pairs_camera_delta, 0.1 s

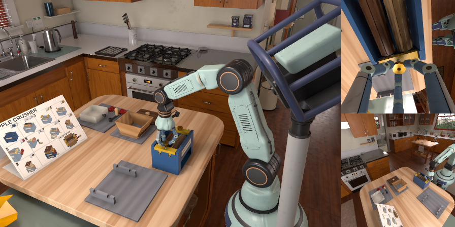R -25 136 1268, 0 87 50, 34 47 -82, 24, tips 0 -18 146, 19 11 146, -17 10 146. Base. Camera 1845, -1 -87 -50

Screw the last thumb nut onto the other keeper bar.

position x=+0 y=+6 z=+7 rotation rx=-0.3 ry=-0.3 rz=-0.6 grip=-15 thumb thumb_x=+0 thumb_y=+8 thumb_z=-3 index index_x=-9 index_y=-5 index_z=-4 middle middle_x=+10 middle_y=-7 middle_z=-5 | base forward=+0 left=+0 turn_left=+0.0
